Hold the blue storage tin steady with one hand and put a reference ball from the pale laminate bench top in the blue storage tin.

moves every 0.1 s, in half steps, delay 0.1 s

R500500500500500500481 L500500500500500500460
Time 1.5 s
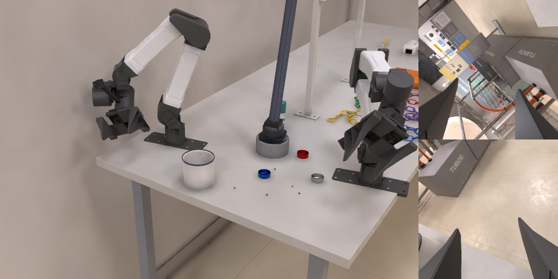C528 R436662562507546411404528507075 L581650494455535418579558481075

R514496499496494506500 L495510512502504496460
R538488496493486514500 L486524529503510490460
R558482494487480521500 L475530546505516482473
R570478492486474527500 L469530554505520478500
R572480492484470529500 L467532554507520476500
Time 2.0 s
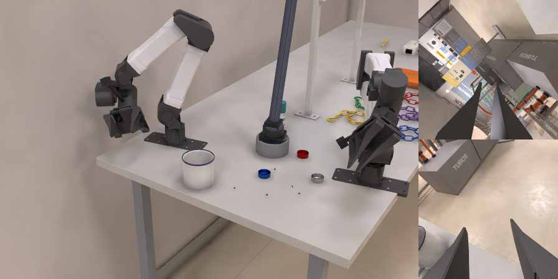C528 R441660562509543410402519499056 L578652499452538421581553476018

R570482494482470531500 L471532552508520473500
R566484496482470531500 L473528550508522473500
R564484496482470533500 L475524548506522474500
R562484496482470533500 L473522544507522476500
R560486496482470533500 L473524542505522476500
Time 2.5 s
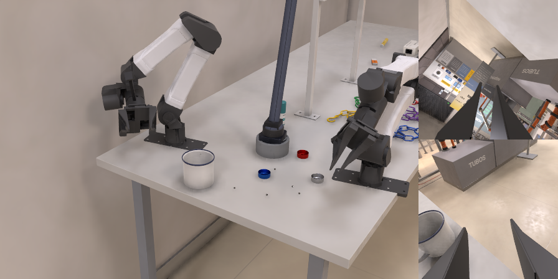C528 R454656560519536409403494477056 L571660510448552432585540465018

R558488496480470531500 L474524540507522476500
R558490496480468533500 L474524540507522476500
R558492496480468533500 L476522540507522476500
R554494499480470533500 L478522537505522476500
R552494499478470531500 L478522537505522476500
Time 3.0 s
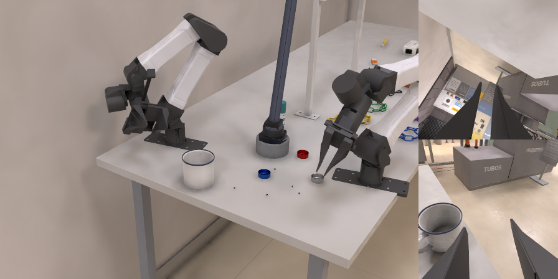C528 R466654559531531410415466459056 L566666518448565444584527452018

R552496497478470531500 L478522535504522474500
R552496497480470529500 L480522531504522474500
R550494499480470527500 L480522529507522476500
R548494499480470527500 L480524531507524476500
R546498499482472527500 L482524533509526475500
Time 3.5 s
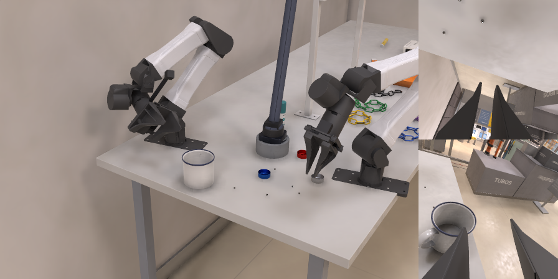C528 R476653559543527414436442449056 L561672526452576456578514439018

R546500499480472529500 L480526533509526475500
R544500499480472529500 L480524529507524478500
R544504499480472531500 L480524525507524480500
R544506499480472531500 L479522519505522484500
R542504495480472531500 L479520515505520486500
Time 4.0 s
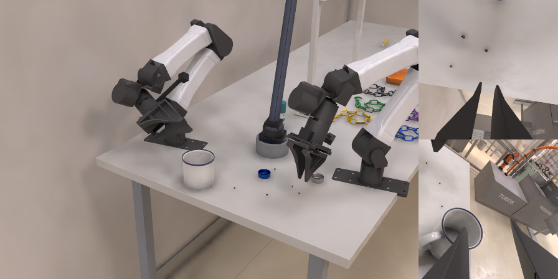C528 R485653559555525421463422449056 L558678532460586468568505427018

R538498494480472531500 L479518513503520486500
R538496492480474531500 L481516511503518488500
R538498492478474531500 L483516509503516490500
R538496492476474532500 L491520509504510492500
R538496492474472534500 L499528510504506494500
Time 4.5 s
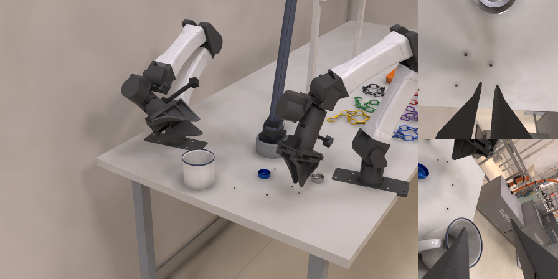C528 R494654559566528430492410456056 L556683534467591475560500420018

R538498492474472534500 L503526510502504496500
R536500492476474534500
R536502492476474532500
R538502492474474534500 L504510504502502498500
R538502492472474534500
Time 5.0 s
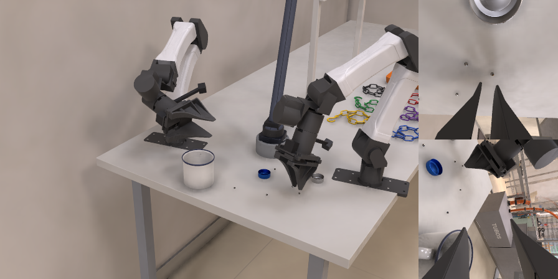C528 R502655559573533440520406473056 L556686535468592476559499419018

R536504492474474532500
R536506492474474532500
R536506492472474532500
R536506494472474534500
R536508494474474534500
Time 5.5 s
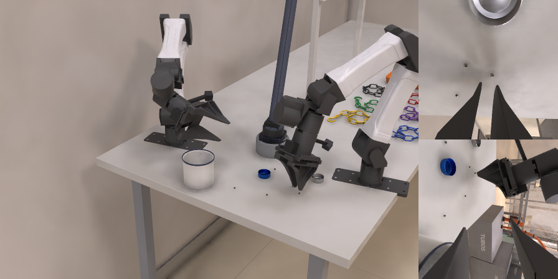C528 R510658559576540448544410495056 L556686535469592476559499419018

R536510494474474532500
R536514498476474532500
R536514498476474532500
R536512498474474534500
R536514496474476534500
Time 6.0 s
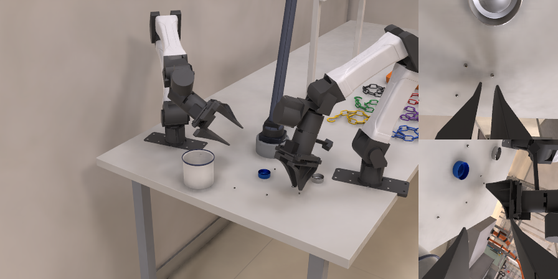C528 R518661559575549456562424520056 L556686535469592476559499419018

R534516498474476534500
R532518498476476532500
R532516498474476532500
R534516496472476532500
R534516494472476532500
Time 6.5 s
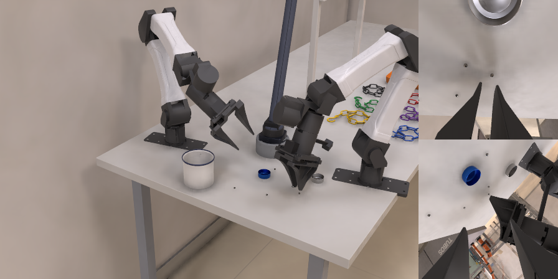C528 R524666559570559459572446544056 L556686535469592476559499419018

R534518492472476532500
R534520492472478532500
R534522492472478532500
R532524494472478532500
R528524494474480530500
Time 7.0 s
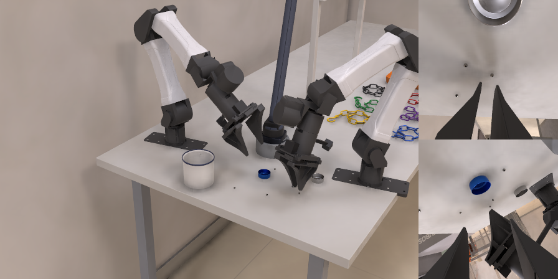C528 R530672559561567459572474564056 L556686535469592476559499419018

R526524494476480528500
R520530495480484525500
R512540499483486523500
R508544500489490517500
R506546500
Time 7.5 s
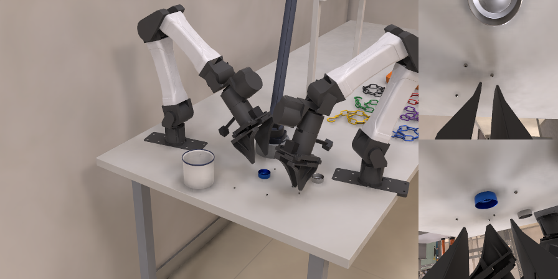C528 R534679559552573456567497575056 L556686535469592476559499419018

R502542502
R500530504
hold
hold
R498510500
R504512492 L504510500502502502500
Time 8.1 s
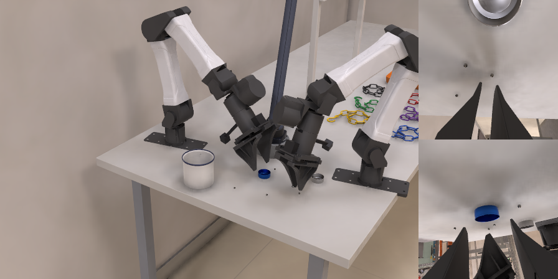C528 R535684559552573455566500576056 L556686535469592476559499419018

R511514485502498500500 L506514498502502504500
R513516485 L508520498504502504500
R515512483 L506522498504502502500
R517504481 L504520500502502500500
R519500481 L502518500
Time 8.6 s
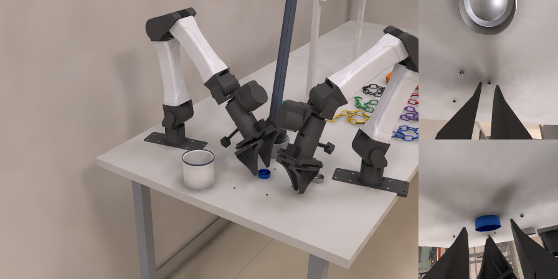C528 R535688559551575458565499576056 L557689535468592478558501419018

R515498485 L504514500
hold
hold
hold
R507494492498498498477 L504510500502500498488
hold
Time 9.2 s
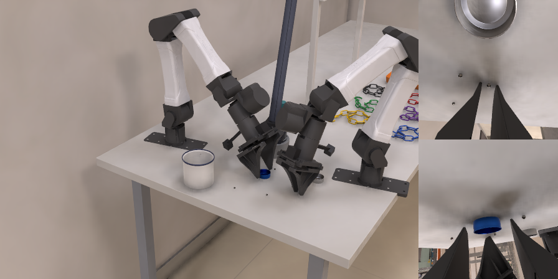C528 R537689557551574457565499576056 L557690534467592478558501418018

hold
R505496492500500498497
hold
hold
L500492502502500502500
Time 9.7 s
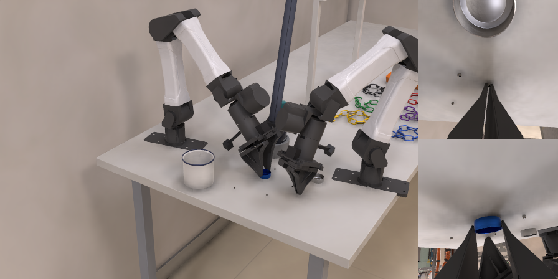C528 R537689557551574457565499576034 L557690534467592478558501419004

L494460502504498506500
L489434509511498511500
L479422515519496519500
L476430526527494522500
L478448531533494522500
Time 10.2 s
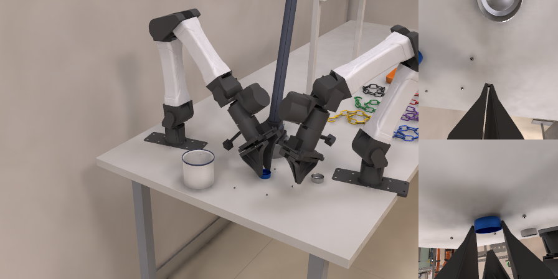C528 R537689557551574457565499576034 L556681536462591484559510420004

L480464537537494522500
L480480539538494524500
L480488541538494524500
L481498543537494522500
L481504543539494520500
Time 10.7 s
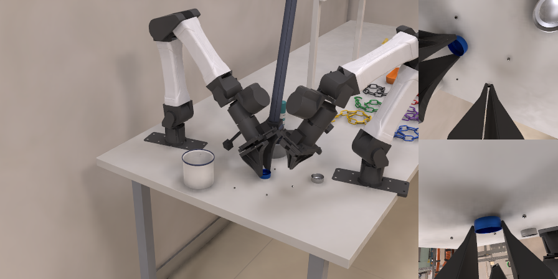C528 R537689557551574457565499576034 L551676544448585506557540429004

L479506541537494520500
L478508537535494520500
L480514535533494516500
L482516529531494514500
L484518525527496510500
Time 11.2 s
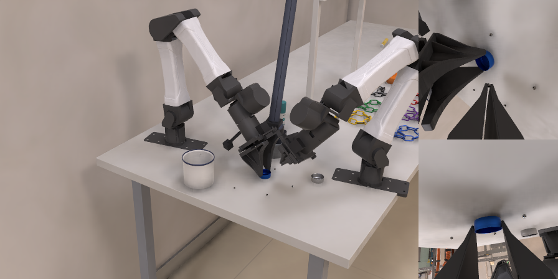C528 R537689557551574457565499576034 L547677552436573524553564444004

L485518521521498509500
L487520519514500505500
L491518517510500503500
L495512512
hold
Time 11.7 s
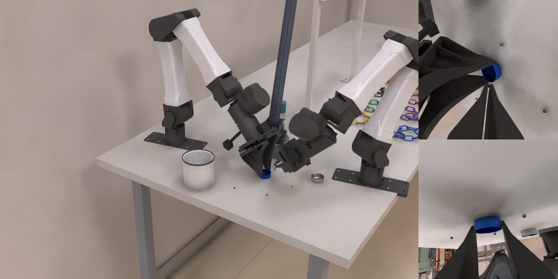C528 R537689557551574457565499576034 L544681556432567531550573453004

hold
hold
L495512508502500500500
L487518511502496502500
L481522511504496504500
L481522511504494506500
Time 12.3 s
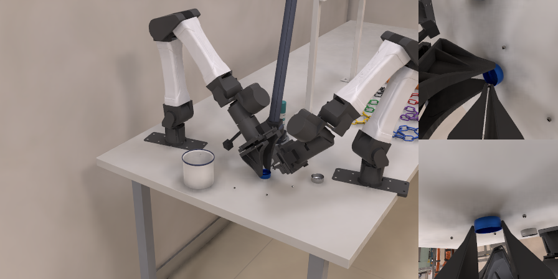C528 R537689557551574457565499576034 L542682557431566531549574454004

L483522511
L485520511
L489520509
L491520509
L494518506
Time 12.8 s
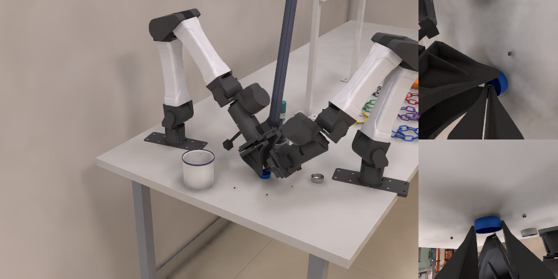C528 R537689557551574457565499576034 L538685559429563531548576456004

L494516504
hold
hold
hold
L502506502500498500505
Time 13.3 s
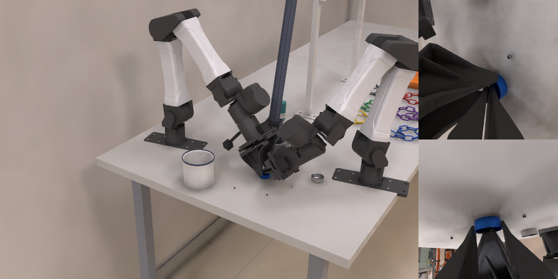C528 R537689557551574457565499576034 L537687559429563531548576456004

hold
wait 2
L502502502
L504482496500500502500
L507460490498502504500
L521442485
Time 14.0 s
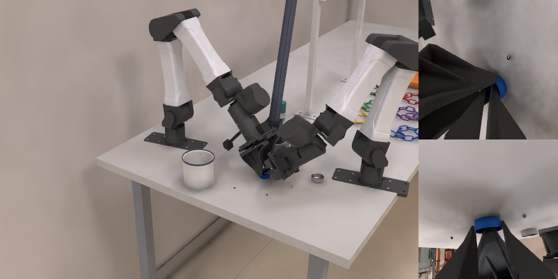C528 R537689557551574457565499576034 L537687559428563530548576456008

L529434482
L535440482
L535454484
L525470490
hold
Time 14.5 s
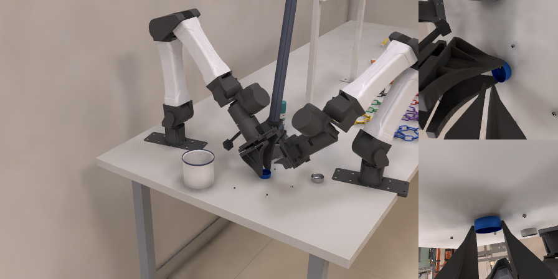C528 R537689557551574457565499576034 L543676556428562530547576455008

hold
L498488498
hold
R506496496498500498521 L498488498500500504527
hold
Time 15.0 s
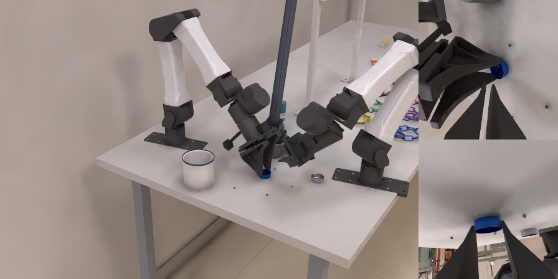C528 R537689557551574457565499576039 L545675555428563530547576455010

hold
hold
R504494496 L500492500498502502500
R500478496 L506486496494506502500
R494458500500498500500 L513476491488510501500
R488436507504498504500 L519466485480514499500
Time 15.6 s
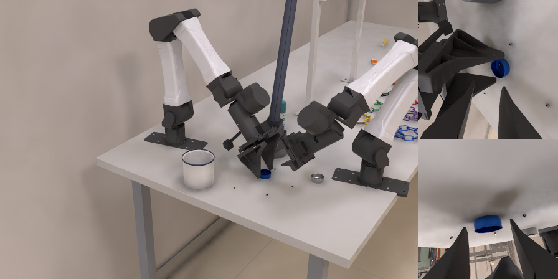C528 R537688557551574457565499576055 L546675555428562530546576454035

R485422511506498508500 L525460484474516500500
R479422517509498509500 L529460484472518498500
R475430522509498509500 L529462486474518498500
R475442524508498507500 L525464486478516497500
R479454521506498506500 L523468487482512499500
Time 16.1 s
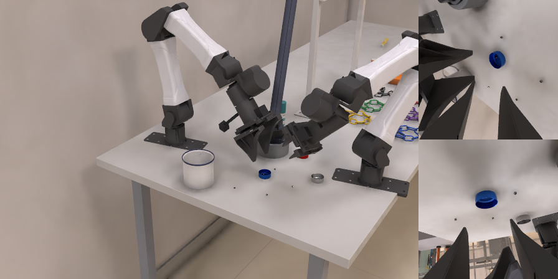C528 R533676560547580462564499577055 L551668553433569528541566437035

R487466515 L515476489486506499500
L507484492492502500500
hold
R504488500
hold
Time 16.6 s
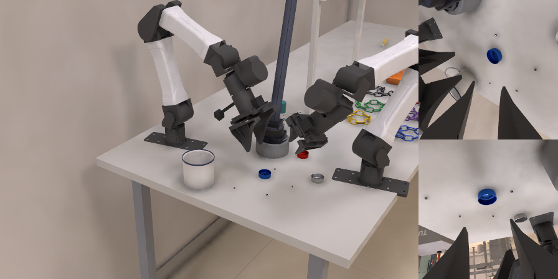C528 R529671563544582465564499577055 L554665552435571527538561430035

hold
hold
hold
hold
hold
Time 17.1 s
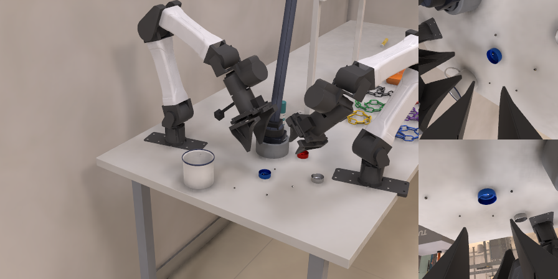C528 R530671563544582465564499577055 L554665552435571527538561430035

hold
hold
hold
hold
hold
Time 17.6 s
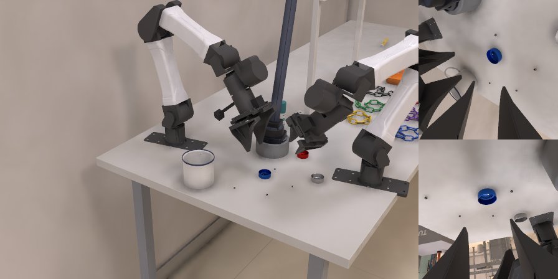C528 R530671563544582465564499577055 L554665552435571527538561430035

done
